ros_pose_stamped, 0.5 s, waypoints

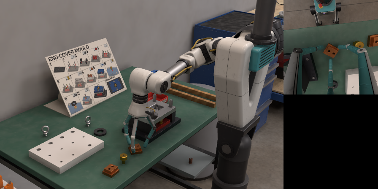R 415 -1 875, 3 4 -100, 59 80 5, 59, tips 0 -36 200, 31 18 199, -31 18 199. Base. Camera -415 1076 1735, 55 -73 -42, -79 -61 3
pose: {position: {x: 0.4153, y: -0.0014, z: 0.8754}, orientation: {x: 0.311, y: 0.950, z: 0.026, w: 0.008}}
gripper: {position: 0.0589}
thumb: {thumb_x: 0.0000, thumb_y: -0.0358, thumb_z: 0.1996}
index: {index_x: 0.0312, index_y: 0.0178, index_z: 0.1992}
middle: {middle_x: -0.0312, middle_y: 0.0176, middle_z: 0.1994}
base: {forward: 0.0000, left: 0.0000, turn_left: 0.000}

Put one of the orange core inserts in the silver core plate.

pose: {position: {x: 0.4149, y: -0.0010, z: 0.8722}, orientation: {x: 0.311, y: 0.950, z: 0.027, w: 0.009}}
gripper: {position: 0.0373}
thumb: {thumb_x: 0.0000, thumb_y: -0.0231, thumb_z: 0.1996}
index: {index_x: 0.0210, index_y: 0.0117, index_z: 0.1992}
middle: {middle_x: -0.0207, middle_y: 0.0114, middle_z: 0.1994}
